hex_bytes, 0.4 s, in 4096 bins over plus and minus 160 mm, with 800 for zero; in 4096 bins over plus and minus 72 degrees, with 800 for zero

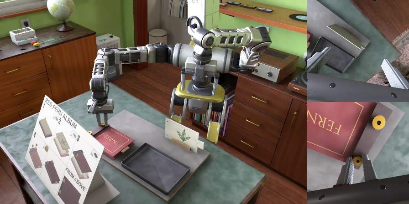R -233 815 1031, 0 100 0, -100 0 1, 20. L 181 567 938, 0 100 0, 96 0 -27, 110. Base. Camera 1718, 0 56 83, 100 -1 0

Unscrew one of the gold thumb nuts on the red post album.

8047FD7FE803801244DA5800800800800800800000800800800
